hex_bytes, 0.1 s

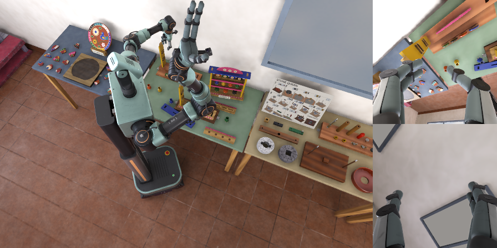R 25 465 497, 30 -93 -23, -13 -28 95, 126, tips 0 -75 146, 12 74 147, -12 74 147. L -195 1450 1406, -20 98 2, 47 11 -87, 47, tips 0 33 145, 12 -32 146, -12 -32 147. Base. Camera 2553, -2 90 44, 100 3 0

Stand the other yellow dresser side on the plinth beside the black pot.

8008008008008008000008008008008008008008008008007EF75A8157B68206B19EF800800800800800800800800800800800800
